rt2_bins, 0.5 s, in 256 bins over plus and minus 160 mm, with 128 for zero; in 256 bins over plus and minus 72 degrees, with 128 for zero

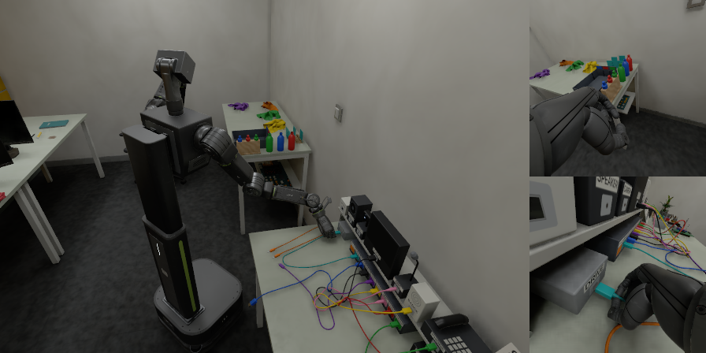R 409 -613 6, 34 -29 -89, -64 -77 1, 0, tips 15 31 90, 16 46 91, 5 37 62, -8 34 55, -18 33 50. L 420 304 262, 4 -50 -87, -100 -9 1, 4, tips 15 -27 91, 15 -51 92, 6 -36 62, -8 -34 56, -18 -33 50. Base. Camera -589 -985 980, 66 53 -53, 63 -78 1

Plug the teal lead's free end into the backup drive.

0 133 123 132 128 128 129 253 128 130 127 128 125 127 128 128 125 128 128 126 129 128 126 128 128 128 128 128 128 243 128 128 128 128 128 128 128 128 128 128 128 128 128 128 128 128 128 128
